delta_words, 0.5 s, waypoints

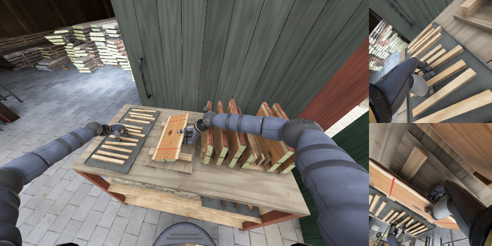R -24 556 463, -93 33 17, 33 94 -1, 17, tips 15 31 124, 22 63 125, 4 63 124, -12 62 121, -27 59 108. L -395 629 495, 1 100 2, -20 2 -98, 28, tips 15 -25 124, 24 -69 126, 7 -69 125, -10 -40 66, -21 -39 60. Base. Head 0 45. Camera 1496, 0 71 71, 100 0 0

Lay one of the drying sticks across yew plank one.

R left 1 down 12 tipnear 4 cw 1 tipright 9 open 4t500497500i499503500m500503500r500503500l500503500 L right 2 down 1 near 2 tipnear 1 tipleft 1 close 17t500491500i500511500m500508500r500500501l501500500 B500500500
